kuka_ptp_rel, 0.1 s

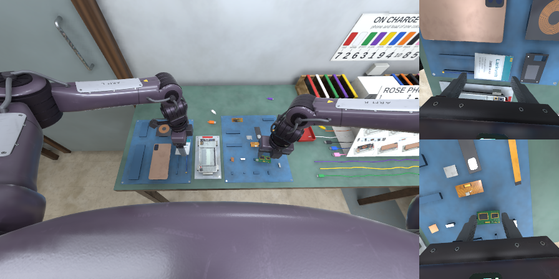R joints 92 53 -122 112 -59 -13 -27, 404 -239 37, 5 0 -100, -13 -99 0, 50. L joints 82 29 -105 91 -70 -2 59, 452 103 44, -8 -6 -99, 100 -4 -8, 89. Torso joints 770. Base. Head 0 60. Camera 123 0 661, 49 0 -87, 0 -100 0

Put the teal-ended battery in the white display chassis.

R: PTP_REL {A1 0.01, A2 -0.03, A3 0.01, A4 0.02, A5 -0.03, A6 -0.02, A7 0.05}
L: PTP_REL {A1 -0.10, A2 0.54, A3 -0.15, A4 -0.26, A5 0.23, A6 0.06, A7 -0.80}
